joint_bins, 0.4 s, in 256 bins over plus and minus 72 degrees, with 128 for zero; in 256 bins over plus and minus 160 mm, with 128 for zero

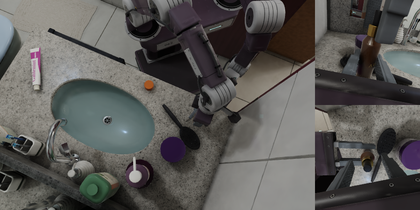R joints -9 30 80 0 70 142, 477 -123 143, 0 0 -100, 73 -69 0, 64. L joints -18 56 120 137 80 2, 482 -129 74, 50 -86 -14, -87 -50 -1, 34. Torso joints 640. Camera 594 -332 1005, -23 9 -97, 35 94 0

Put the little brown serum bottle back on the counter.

128 128 126 128 130 65 148 128 128 128 128 128 128 57 128
